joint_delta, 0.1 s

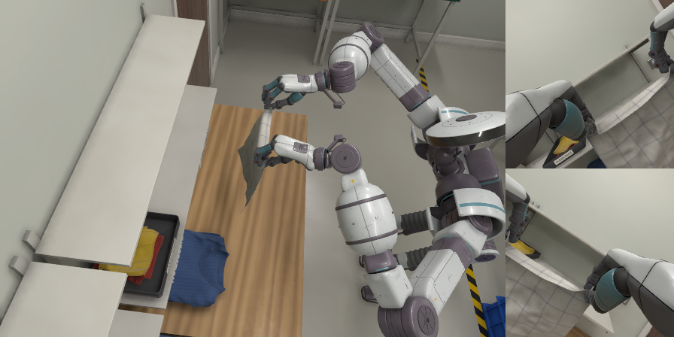R joints 151 42 -83 112 51 -73 69, 800 -55 1280, 58 8 -81, 80 10 58, 0, tips 22 51 151, 30 70 154, 6 71 153. L joints 142 54 -72 113 54 -70 55, 801 184 1279, 57 -7 -82, -81 10 -58, 0, tips 18 -51 153, 25 -66 156, 6 -68 152. Torso joints 293. Base. Camera 828 881 2194, 1 -59 -81, -99 -10 7

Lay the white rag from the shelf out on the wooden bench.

R491527512520505498488500t501515494i499486495m500495498 L499485501516489479523500t506474489i504522491m500501500 B500500500
